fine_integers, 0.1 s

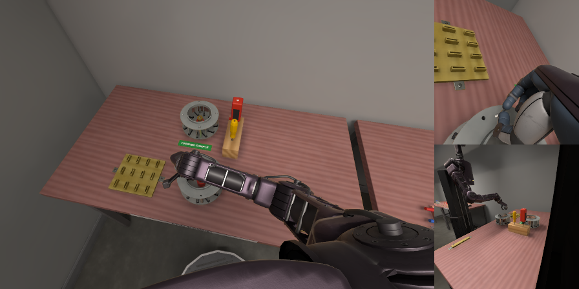R 464 40 140, -2 5 -100, 96 29 -1, 0, tips 14 29 90, 16 46 92, 6 36 60, -8 34 54, -17 33 49. Base. Head -14 56. Camera 120 -17 798, 54 -13 -83, -23 -97 0
46369,3980,13956,-18484,-24805,-440,0,1437,2913,9047,1550,4629,9185,566,3636,6031,-796,3408,5367,-1744,3267,4853,0,0,0,-2360,9860

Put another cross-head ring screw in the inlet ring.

46674,4477,11728,-18406,-24848,-519,4,1448,3100,8961,1545,4456,9102,563,3632,6017,-806,3444,5416,-1723,3268,4852,18,-13,2,-2361,9860
